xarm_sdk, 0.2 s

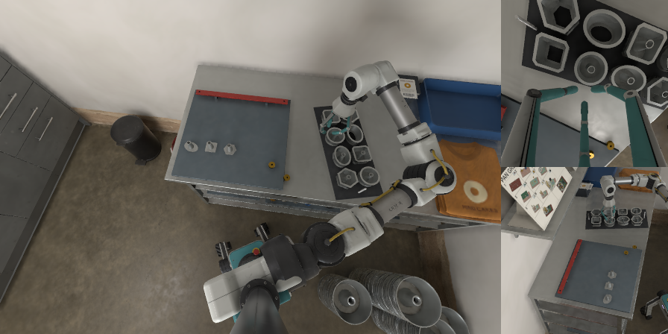R 434 -536 94, -1 0 -100, -88 48 1, 31, tips 0 -22 199, 19 11 200, -19 11 200. Base. Camera 114 -34 914, 33 -13 -93, -38 -92 -1
arm.set_servo_cartesian([433.7, -535.8, 94.0, 179.4, -0.3, -118.5])
arm.set_gripper_position(151)
arm.move_thumb(0.0, -22.0, 199.4)
arm.move_index(18.8, 11.1, 199.9)
arm.move_middle(-19.0, 10.9, 199.5)
base.move(0.0, 0.0, 0.0)

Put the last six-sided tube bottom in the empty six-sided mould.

arm.set_servo_cartesian([453.6, -464.5, 97.3, 179.3, -0.2, -113.6])
arm.move_thumb(0.0, -22.1, 199.3)
arm.move_index(19.0, 11.1, 199.9)
arm.move_middle(-19.2, 11.0, 199.5)
base.move(0.0, -0.1, 0.0)
